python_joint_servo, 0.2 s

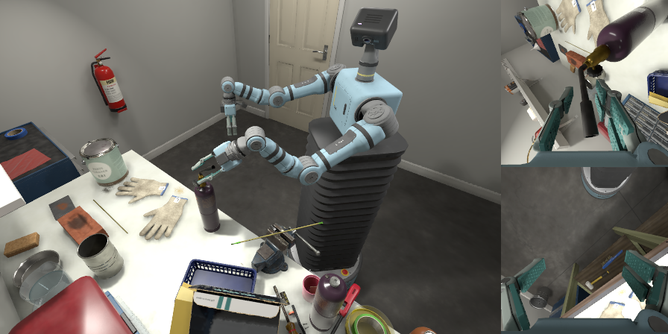R joints 69 0 46 0 -115 0, 552 -212 1125, 0 0 -100, 0 100 0, 120. L joints 55 10 83 12 -82 55, 663 261 1243, 83 -4 -56, -44 55 -70, 38. Torso joints 489. Camera 524 920 1808, -4 -76 -64, -100 8 -4
right.servo_j([1.209, 0.000, 0.801, 0.000, -2.011, -0.001])
right.gripper.move(0.120)
left.servo_j([0.953, 0.166, 1.454, 0.208, -1.428, 0.957])
left.gripper.move(0.038)
torso.move(0.489)

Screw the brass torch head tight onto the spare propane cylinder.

left.servo_j([0.923, 0.183, 1.498, 0.196, -1.367, 0.704])
left.gripper.move(0.032)
